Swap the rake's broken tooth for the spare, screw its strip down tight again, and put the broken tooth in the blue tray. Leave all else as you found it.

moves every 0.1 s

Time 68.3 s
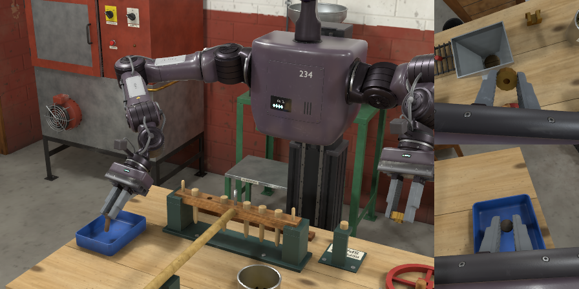C523 R436677562455561435418500557016e438620679 L587636488473582450433522571027e663591568

R501515501
R500510501500500500519
R500505501
hold
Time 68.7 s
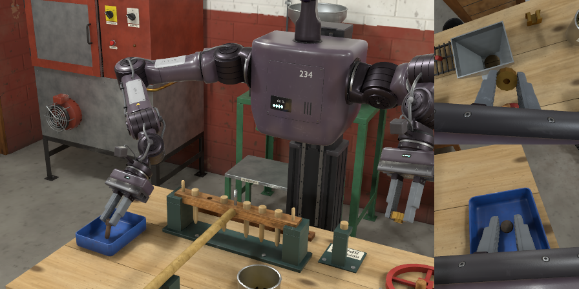C523 R436681562455561435418500557027e439622679 L587636488473582450433522571027e663591568

hold
hold
hold
hold
hold
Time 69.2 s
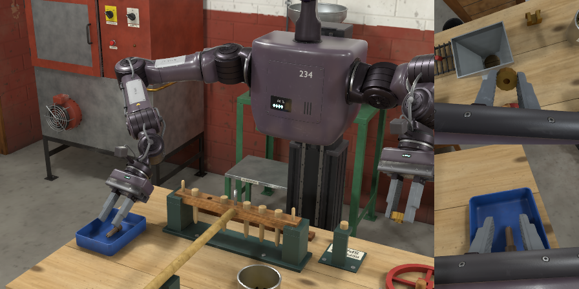C523 R436681562455562435418500557035e439622679 L587636488473582450433522571027e663591568

R505490500500499500500
R510479499501497500500
R515467498501495500500
R520458496501494500500
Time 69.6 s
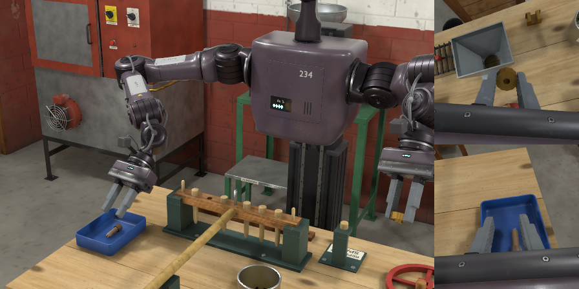C523 R440672561458562434415500553035e438620678 L587636488473582450433522571027e663591568

R525456495501493500500e498487487
R530458495502491500497e499485483
R535462494502490500500
R540467493502489500500
